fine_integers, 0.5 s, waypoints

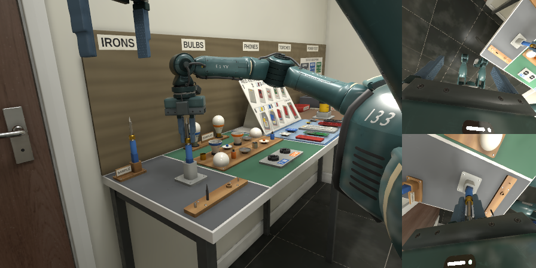R 539 -172 132, -1 0 -100, -97 -24 1, 18. L 471 156 364, 0 0 -100, 0 -100 0, 110. Base. Camera 205 471 331, 40 -88 -25, -92 -40 -6
53856,-17230,13199,24725,-19311,-50,1816,47061,15592,36391,31415,-2,5,11000,0,0,0

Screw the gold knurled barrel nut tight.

53888,-17137,13196,12672,-28760,-33,0,47064,15603,36396,31413,-3,4,11000,-22,-3,0
